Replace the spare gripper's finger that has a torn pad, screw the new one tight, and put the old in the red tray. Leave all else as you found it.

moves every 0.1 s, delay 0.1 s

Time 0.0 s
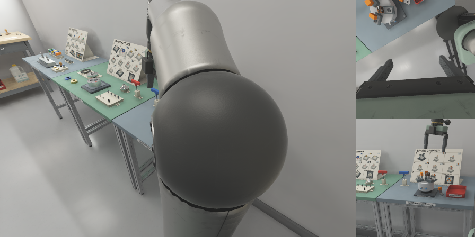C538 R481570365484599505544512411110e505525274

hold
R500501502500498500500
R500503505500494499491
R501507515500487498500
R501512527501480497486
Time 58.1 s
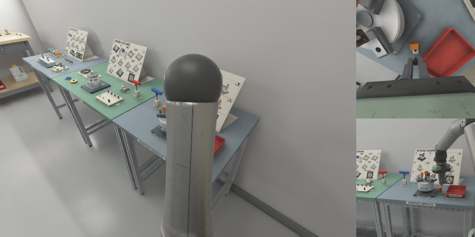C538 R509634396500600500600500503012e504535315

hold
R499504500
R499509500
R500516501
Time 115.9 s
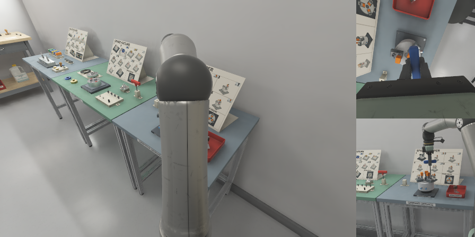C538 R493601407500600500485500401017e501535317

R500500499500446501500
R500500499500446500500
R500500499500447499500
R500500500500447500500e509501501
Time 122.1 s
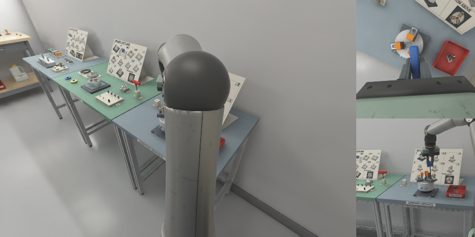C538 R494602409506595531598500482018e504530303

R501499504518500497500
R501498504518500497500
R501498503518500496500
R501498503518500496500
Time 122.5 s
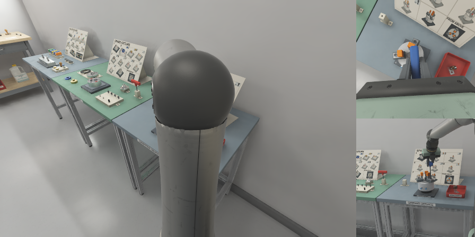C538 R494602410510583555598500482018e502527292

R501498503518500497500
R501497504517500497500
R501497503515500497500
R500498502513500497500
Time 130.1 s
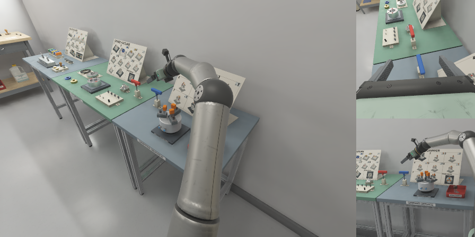C538 R469596465449557564578500562110e519551337

R500475480500509499500
R500484486500506499500
R499490492500503500500
R501496497
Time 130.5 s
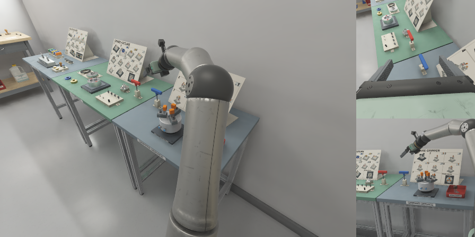C538 R469587457457557570585500552110e514543328

hold
R500500500500500500500
hold
hold
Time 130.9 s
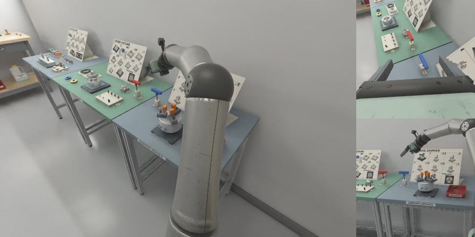C538 R469586457458557570586500552110e514543328

hold
hold
hold
hold
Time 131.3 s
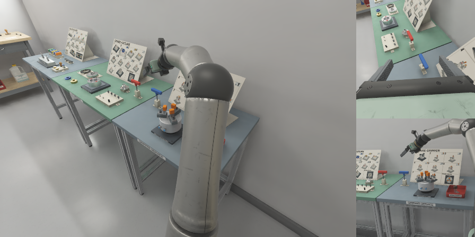C538 R469586457458557570586500552110e514543328

hold
hold
hold
hold
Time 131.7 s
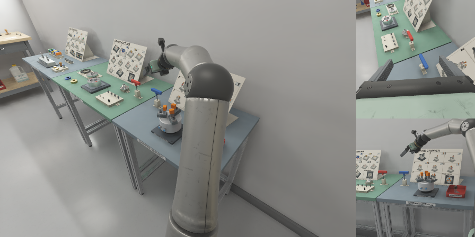C538 R469586457458557570586500552110e514543328

done
